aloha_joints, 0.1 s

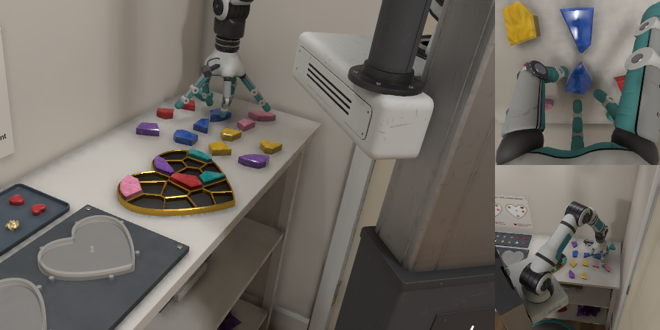R joints -22 59 88 0 33 25, 597 214 35, 0 0 -100, 100 -6 0, 59, tips 0 -37 147, 111 -36 131, 22 31 147, -22 30 147, -113 -37 129. Torso joints 789. Base. Camera -563 519 535, 83 -29 -48, -26 -96 12
[-0.377, 1.030, 1.533, 0.007, 0.577, 0.428, 0.37, 0.000, -0.037, 0.147, 0.111, -0.036, 0.131, 0.022, 0.031, 0.147, -0.022, 0.030, 0.147, -0.113, -0.037, 0.129, 0.789, 0.000, 0.000, 0.000]

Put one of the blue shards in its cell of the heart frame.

[-0.375, 1.063, 1.514, 0.007, 0.561, 0.426, 0.32, 0.000, -0.031, 0.147, 0.113, -0.037, 0.129, 0.019, 0.027, 0.147, -0.019, 0.025, 0.147, -0.114, -0.037, 0.128, 0.789, 0.000, 0.000, 0.000]
